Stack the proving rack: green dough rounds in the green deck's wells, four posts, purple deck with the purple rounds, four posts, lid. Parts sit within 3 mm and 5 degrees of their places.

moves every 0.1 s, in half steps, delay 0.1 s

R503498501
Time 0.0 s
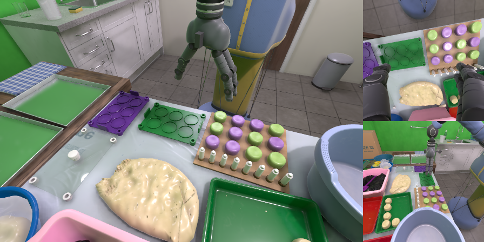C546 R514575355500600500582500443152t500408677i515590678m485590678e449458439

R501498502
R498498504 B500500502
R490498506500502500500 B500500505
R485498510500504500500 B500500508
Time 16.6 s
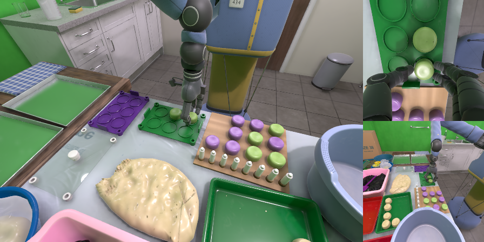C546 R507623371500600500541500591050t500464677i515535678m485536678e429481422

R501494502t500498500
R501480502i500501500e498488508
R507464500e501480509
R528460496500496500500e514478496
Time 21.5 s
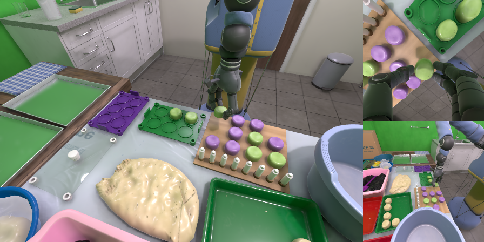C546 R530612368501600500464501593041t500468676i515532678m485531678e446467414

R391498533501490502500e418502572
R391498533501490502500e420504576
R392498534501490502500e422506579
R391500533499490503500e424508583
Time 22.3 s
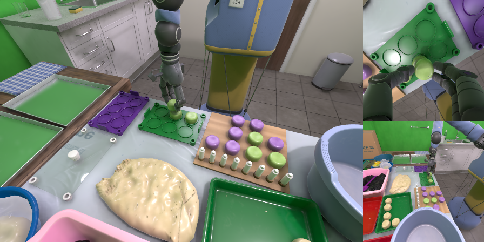C546 R486613381501600500451501587041t500468676i515531678m485531678e418469444

R455510514e457548536
R478508507e475538516
hold
hold
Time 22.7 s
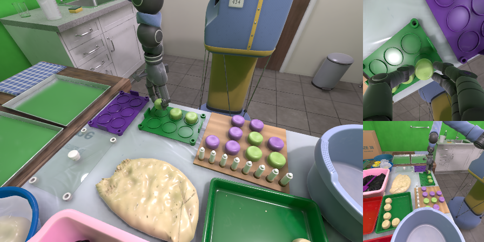C546 R474615384501600500449500586041t500468676i515531678m485531678e409476453

hold
hold
hold
R502518499e488534496
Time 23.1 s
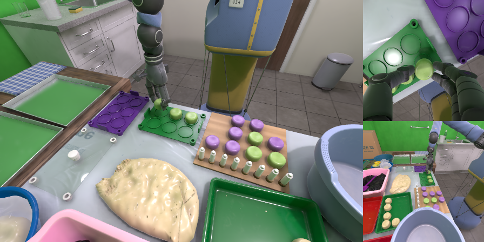C546 R474615384500600500449500586041t500468676i515531678m485531678e409476453

R502536499e480562491
R501542502e480566491
R503528501498500501500e483544499
R503514501e490528499
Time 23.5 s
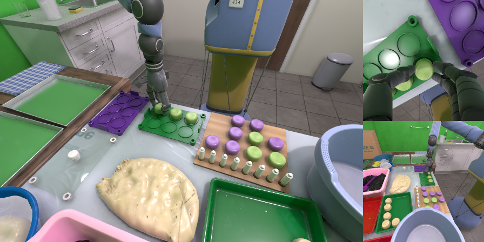C546 R474623384500600500449500586040t500468676i515531678m485531678e406486451

hold
hold
hold
R503496501t500502500i500499500m500499500e495512503
R503494501t500499500i500500501m500500501e492520505
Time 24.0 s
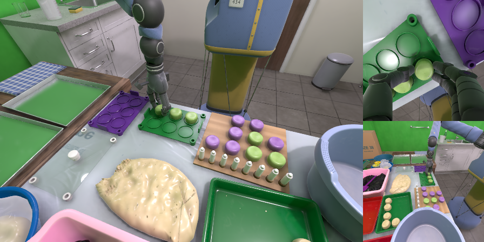C546 R474623384500600500449500586040t500468676i515531678m485531678e405488451

Rt500498500i500502500m500502500
Rt500497500i500503500m500503500
Rt500496500i500504500m500504500
Rt500495500i500504500m500505500
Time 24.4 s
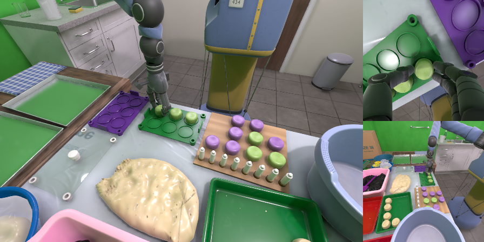C546 R474623384500600500449500586045t500466677i515533678m485533678e404489451

Ri500503500
hold
R501494502
R503480501i500501500
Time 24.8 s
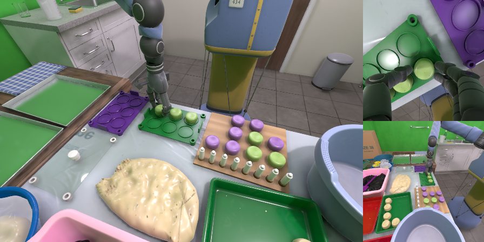C546 R474623384500600500449500586053t500461677i515537678m485537678e404489451

R506466499
R521460489500494500500
R542466476500486500500
R564478460500474500500e542480439
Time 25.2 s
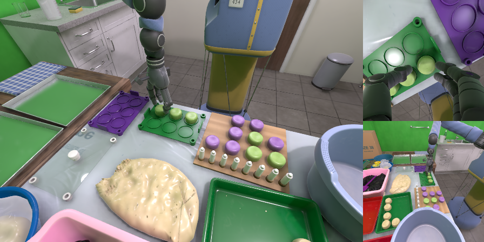C546 R477617382500600500446500584054t500461677i515537678m485537678e405487451

R584490445500462500500e559480416
R594496439500454500500
R597498440500450500500
R592496440500448500500
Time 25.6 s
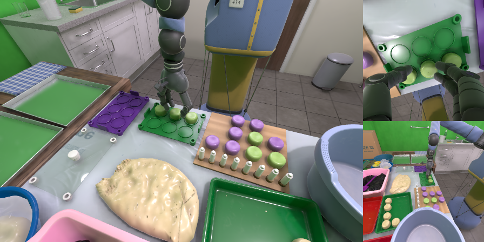C546 R496615369500600500422500563054t500461677i515537678m485537678e421482431

R591498441500446500500e572492419
R591498441499444498500e578486425
R591498441497444499500e577490431
R590498444497444499500e577496435
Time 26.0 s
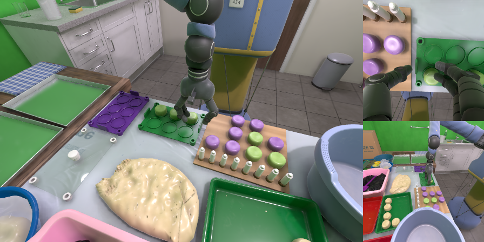C546 R515615356500600500404500528054t500461677i515537678m485537678e438478414

R592498443500442500500
R591496441500444500500
R592496440499444498500
R592498440497448499500
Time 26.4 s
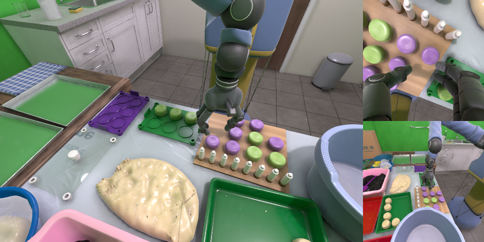C546 R533615344500600501401500487054t500461677i515537678m485537678e456477401

R592500440497450499500e595498448
R592500443498456501500e595498452
R585498447500462500500e588502459
R568498458499472498500e566506470
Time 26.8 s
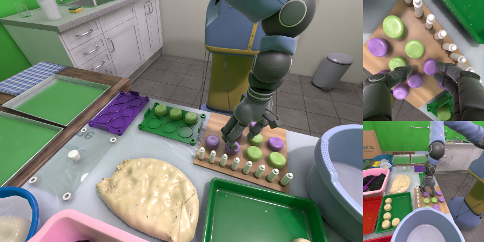C546 R552616332500600501410500456054t500461677i515537678m485537678e476477391

R546498471497484499500
R520498487497494499500
hold
R500496500
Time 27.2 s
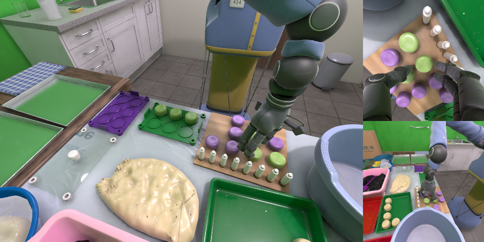C546 R558616328500600500414500449054t500461677i515537678m485537678e482477389

R501496502500500500500
hold
R503500501500502500500
R504516500500510500500
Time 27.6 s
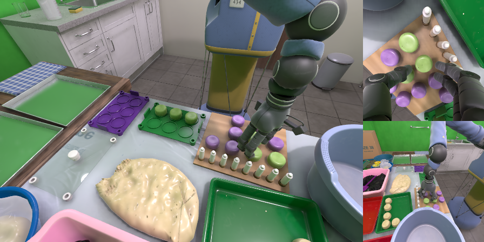C546 R558616327500600500414500449054t500461677i515537678m485537678e482477389

R506530499500516500500
R506538499500512500500
R504534500498506501500t500504500i500496500m500496500
R502522503t500505500i500495500m500495500
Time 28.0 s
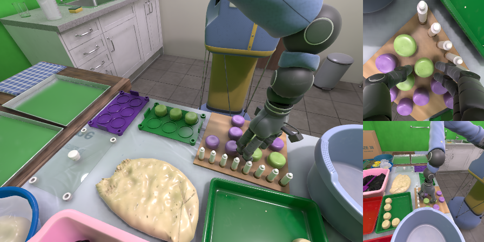C546 R559623327500600500410500456053t500462677i515537678m485537678e483483386

R502508503t500505500m500495500
Rt500504500i500495500m500496500
Ri500499500m500499500
Rt500503499i500498499m500498499
Rt500505499i500496499m500496499
R501496502
R501480502
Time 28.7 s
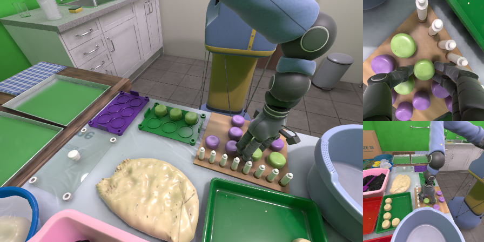C546 R559624327500600500410500456044t500466677i515533678m485532678e483483386

R499462503
R486448508
R467446518
R441458530
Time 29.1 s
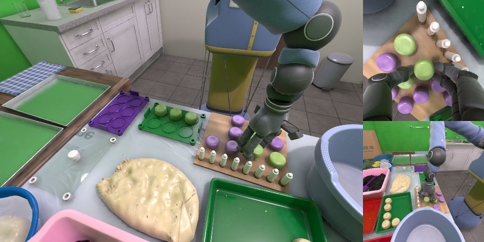C546 R557618328500600499410500456043t500467677i515533678m485532678e481479388

R421476540
R408492546
R405500548e420492545
R405502548e422492549
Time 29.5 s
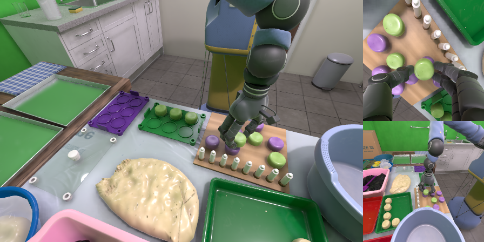C546 R539613336500600499410500456043t500467677i515533678m485531678e462474399

R404502550e421496551
R406502549e422500553
R405502548e425502554
R408502546e429500556
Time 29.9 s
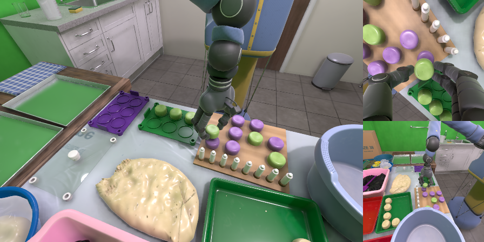C546 R521614345500600499410500456042t500467677i515532678m485531678e449472408

R414502544e432506554
R437502535e439524543
R457500522e448538530
R479500511e469530515
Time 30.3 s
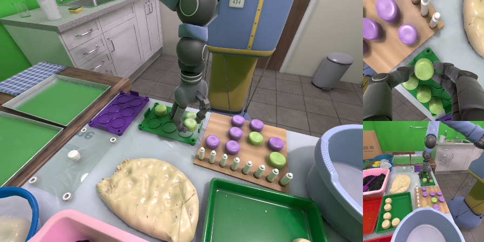C546 R503615354501600499410500456042t500467677i515532678m485531678e432476421

Re489514502
hold
hold
R502516503
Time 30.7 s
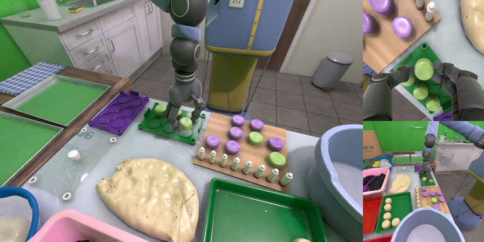C546 R501615355500600500410500456042t500467677i515532678m485531678e431477421

R502536503
R502542503
R503530501
R503514501
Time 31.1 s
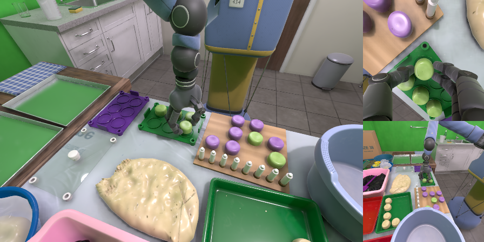C546 R501622355500600500410500456042t500467677i515532678m485531678e431482419

hold
hold
Rm500498500
R501496502t500501500i500499500m500499500
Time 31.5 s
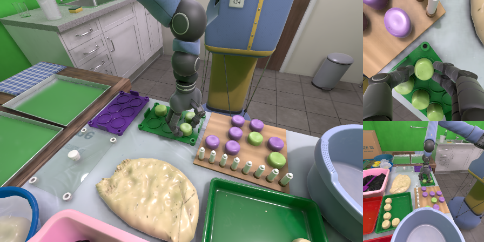C546 R501623355500600500410500456042t500468677i515532678m485531678e431482419

Rt500499500i500501500m500501500
Rt500498500i500502500m500502500
R503496501t500496500i500504500m500504500
Rt500495500i500505500m500505500
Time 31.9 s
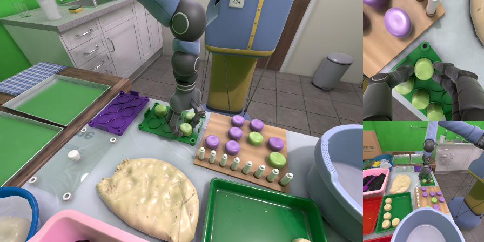C546 R501623355500600500410500456044t500466677i515533678m485532678e431482419

hold
Ri500502500m500503500
R501494502
R503480501
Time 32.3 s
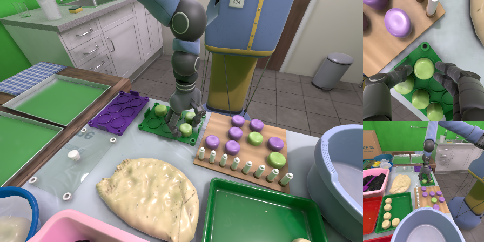C546 R501623355500600500410500456053t500462677i515537678m485537678e431482419

R506466501
R522460498
R545464493
R576478486e550488459
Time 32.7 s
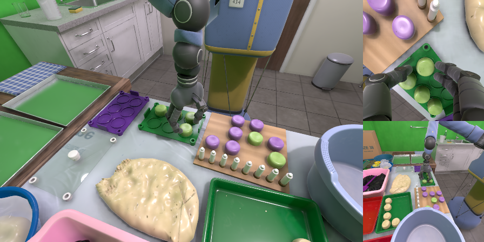C546 R505616354500600500410500456053t500462677i515537678m485537678e433478418

R595490483e565494445
R608496480e572502438
R609498482e573506440
R609498482
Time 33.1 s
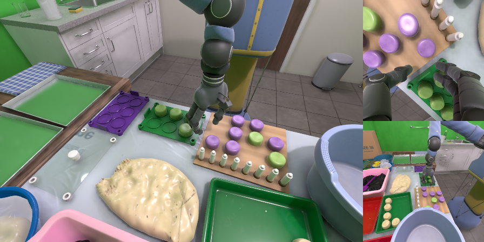C546 R523615351500600500410500457053t500462677i515537678m485537678e444477410

R609496482
R608496480
R608498480
R605500479
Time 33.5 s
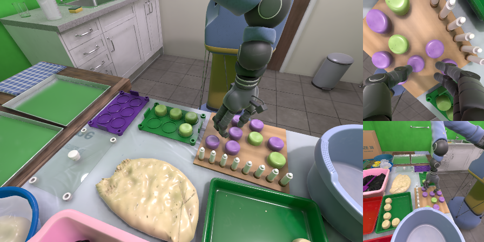C546 R548615346500600500410500456053t500462677i515537678m485537678e465479396

R597498482
R575498488e560506472
R551498494
R526498496
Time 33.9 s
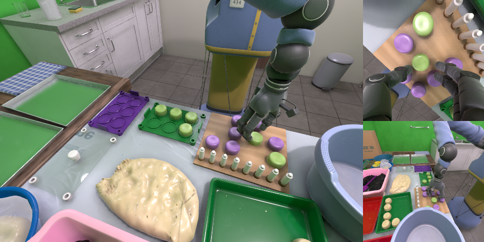C546 R564615343500600500410500456053t500461677i515537678m485537678e478479389

R509498499
hold
hold
R503516501
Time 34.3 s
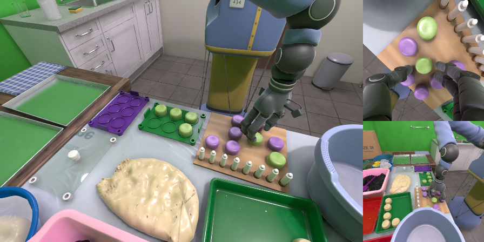C546 R565615343500600500410500456053t500461677i515537678m485537678e479480389

R503532501
R503538501
R501530502500500500500t500504500i500496500m500496500
R501518502t500505500i500495500m500495500
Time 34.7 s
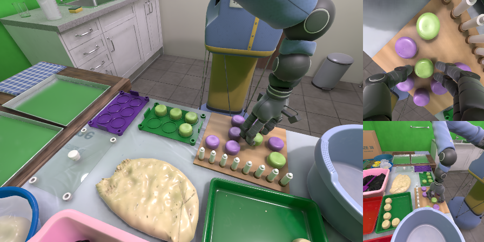C546 R565623343500600500410500456052t500462677i515537678m485537678e479485387

R501506502t500505500m500495500
Rt500504500i500495500m500496500
Rt500503499i500499500m500498500
Rt500504499i500498500
Rm500498499
R503496501t500505499i500497499m500496499
R501478502
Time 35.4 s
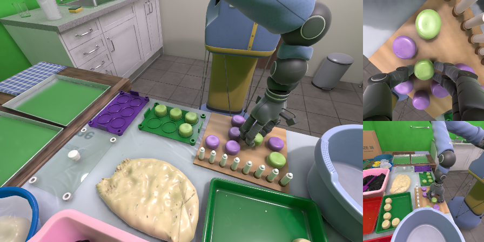C546 R565624343500600500410500456045t500466677i515533678m485533678e479485387

R497460502
R476450508
R450454515500502500500
R419468522500506500500
